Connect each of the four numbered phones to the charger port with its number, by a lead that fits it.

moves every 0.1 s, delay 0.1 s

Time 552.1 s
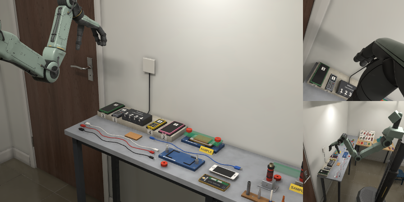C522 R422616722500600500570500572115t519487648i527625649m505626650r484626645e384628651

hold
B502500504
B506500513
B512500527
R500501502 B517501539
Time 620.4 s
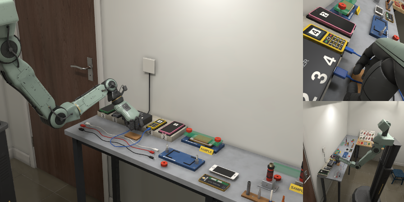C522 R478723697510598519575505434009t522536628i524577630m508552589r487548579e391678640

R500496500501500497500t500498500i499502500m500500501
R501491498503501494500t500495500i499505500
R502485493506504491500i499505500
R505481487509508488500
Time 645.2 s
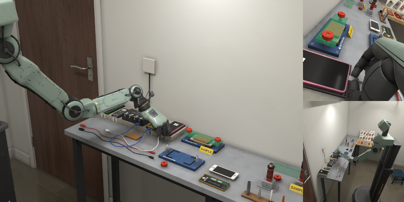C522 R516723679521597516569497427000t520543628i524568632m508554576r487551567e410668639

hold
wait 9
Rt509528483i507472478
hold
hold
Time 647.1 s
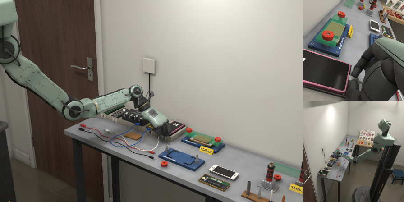C522 R516722679521596516569497427000t521542629i524568632m508554576r487551567e410668639

hold
R499498500t500499500i500501500
R498496498500499500500t500499500i500501500
R495493493500496501500t500496500i500503500
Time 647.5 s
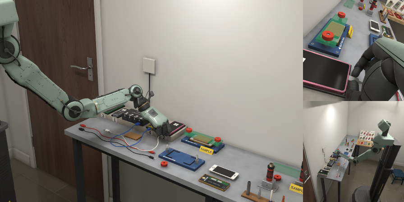C522 R516722679521596516569497427001t521541629i524569632m508554576r487551567e410669639

R491491488500493502500t500493500i499508499m500499505r500498504
R490492486500493502500t501495500i499506499m500499507r500497507
R492494488500494502500t501499500m500500507r500498509
R496497494i500500499m500500507r500499507
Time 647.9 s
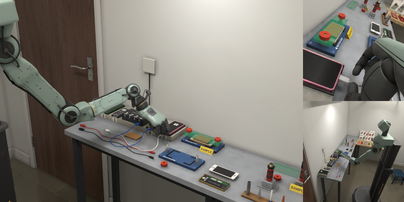C522 R512718674517597518575499434010t521535629i523576631m508553581r487549572e405674633

Rm500500507r500500505
Rm500499506r500500503
Rm500500503r500500502
hold
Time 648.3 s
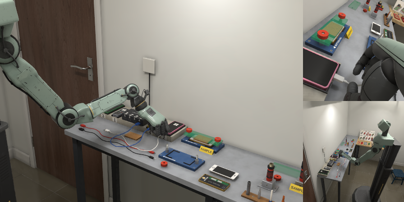C522 R512718673516597518576499435008t522537629i524576630m508552589r487548579e405674633

Rm500500501
Rt500498500i500502500
R498496501501500498500t500496500i499505500
R496492501502499494500t500496500
R487491504503498490500
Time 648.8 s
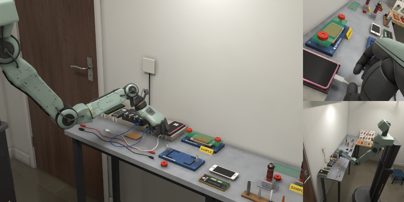C522 R511716674520596520577497436013t522534629i523580631m508552590r487548579e403676632

R477490509504496486500
R466492513504493483500
R459494516505490481500
R453497518505488481500
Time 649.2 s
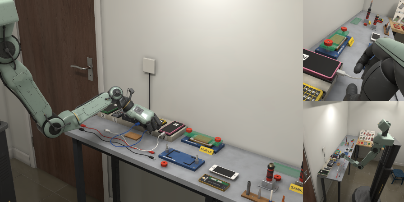C522 R498712679540587528580482443014t522533629i523581631m508552590r487548579e384685623

R450499519505487481500
R447500520505486480500
R445501522506485480500
R444502523505483483500
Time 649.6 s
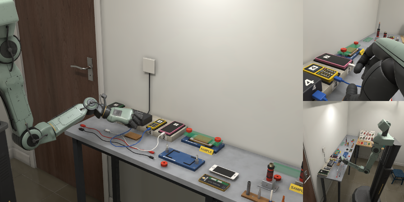C522 R476711689556571544582461458014t522533629i523581631m508552590r487548579e363690608

R444503522502482487500
R446506521498481493500
R447508521493480500500
R448508521490479505500
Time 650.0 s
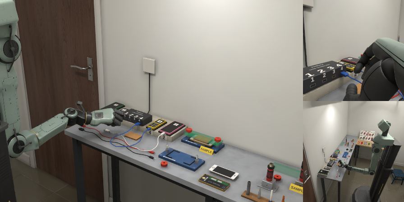C522 R452713698549567556586451482014t522533629i523581631m508552590r487548579e354690595

R448509522489478507500
R448510522488477508500
R448510522487477509500
R451509521488479509500
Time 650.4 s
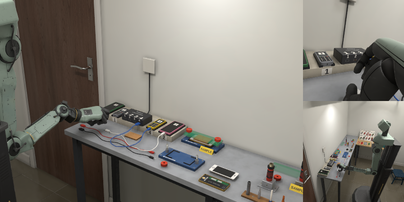C522 R426718709520582553590463523014t522533629i523581631m508552590r487548579e353690590

R456508519489481507500
R466507515491485506500
R477505510494490505500
R487503506497494503500
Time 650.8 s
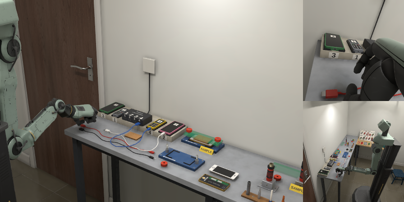C522 R413720714505589546587473542014t522533629i523581631m508552590r487548579e354690592

hold
R499500501
hold
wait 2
R499502502496498502500
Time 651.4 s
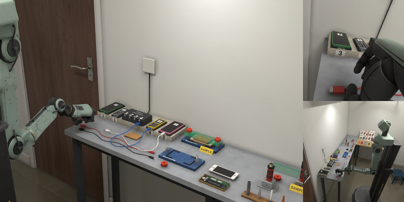C522 R412721715503589545586474544014t522533629i523581631m508552590r487548579e355690592

R498505505491497504500
R497510508486497506500
R495513510482496508500
R496513509484496507500
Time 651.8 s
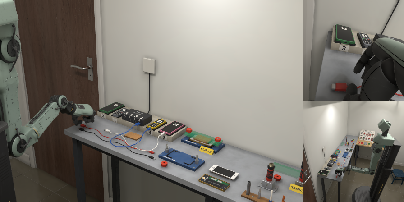C522 R410724716495595531585488551014t522533629i523581631m508552590r487548579e359691603

R497513506490497505500
R499512502495498502500
R500510500
R500508500
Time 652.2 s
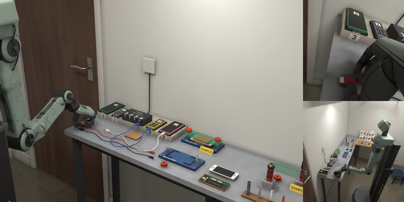C522 R409730718488598517583500555014t522533629i523581631m508552590r487548579e361690609

R500506500
hold
hold
hold
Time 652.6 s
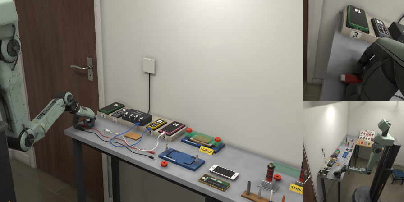C522 R409731718489598517583500555014t522533628i523580630m508552590r487548579e361690609

Rt500503500i500497500
Rt500505500i500495500
hold
Ri501495500
Ri501495500
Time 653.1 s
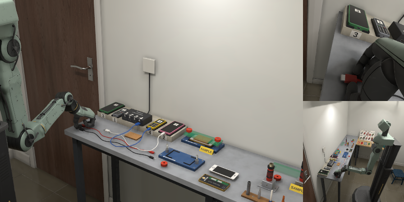C522 R409732718489598517583500555008t522537628i524576630m508552590r487548579e361690609

hold
Rt500502501i500496501
Rt500499500i500499500
Rt500504498i500495497m500500497r500500498
Rt501508496i502492495m500499496r500500496
